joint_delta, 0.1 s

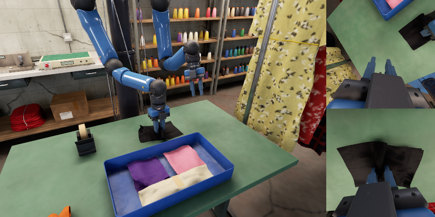R joints -25 26 65 0 -91 21, 544 -4 16, 0 0 -100, 6 -100 0, 24. L joints 0 9 115 0 -103 -45, 540 212 169, 37 0 -93, -66 -70 -26, 30. Torso joints 716. Base. Camera 1226 -293 548, -79 36 -49, 42 91 -1

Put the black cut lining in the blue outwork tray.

R501509486500505499500 L500500499500500500500 B500500500
